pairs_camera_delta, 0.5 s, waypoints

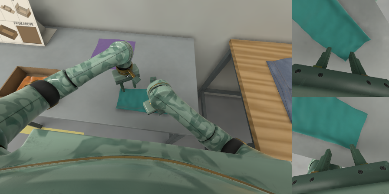R 50 51 585, 2 28 96, 90 -42 11, 51. L -86 -49 633, 2 55 84, -91 36 -22, 49. Base. Head 7 63. Camera 1400, 0 -45 -89

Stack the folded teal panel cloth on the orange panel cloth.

R: position x=-27 y=-9 z=+12 rotation rx=-0.3 ry=+4.6 rz=+16.1 grip=+3 | L: position x=+31 y=+1 z=+10 rotation rx=-4.5 ry=+8.9 rz=+14.5 grip=+7
